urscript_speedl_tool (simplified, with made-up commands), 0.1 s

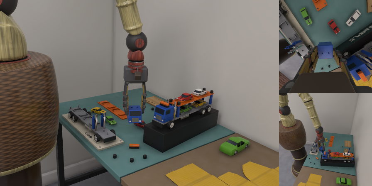R -1 441 1071, 1 100 1, 99 -1 15, 53. Base. Camera 573, 1 33 94, 100 -4 0

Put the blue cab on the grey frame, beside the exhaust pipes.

speedl(in_tool([-0.107, -0.097, -0.046, 0.01, 0.02, -0.64]), a=5)
rq_move(170)
set_base([0.000, 0.000, 0.00])
